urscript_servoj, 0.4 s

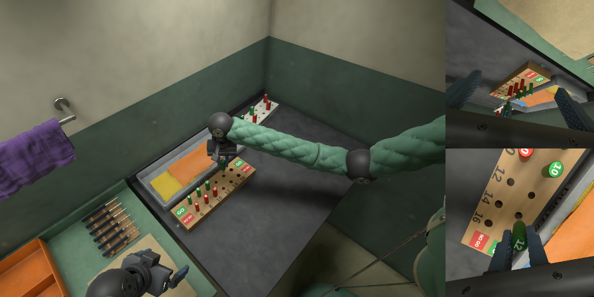R joints 25 4 -33 88 18 -107 79, 745 8 111, 0 0 -100, 71 70 0, 20. L joints 50 80 -86 117 91 -32 -42, 568 395 186, 23 -53 -82, 92 40 -1, 110. Torso joints 939. Base. Camera 291 411 854, 51 -45 -73, -70 -71 -4
servoj([0.4381, 0.0726, -0.5699, 1.5409, 0.3064, -1.8623, 1.3862]) # right
rq_move(208) # right
servoj([0.8740, 1.4014, -1.5033, 2.0446, 1.5963, -0.5584, -0.7305]) # left
rq_move(0) # left
set_torso([0.939])
set_base([0.000, 0.000, 0.0000])

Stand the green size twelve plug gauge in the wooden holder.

servoj([0.4485, 0.0223, -0.6105, 1.4860, 0.2829, -1.8300, 1.4217]) # right
rq_move(221) # right
servoj([0.8739, 1.4010, -1.5037, 2.0449, 1.5939, -0.5579, -0.7284]) # left
set_base([0.000, 0.000, -0.0002])
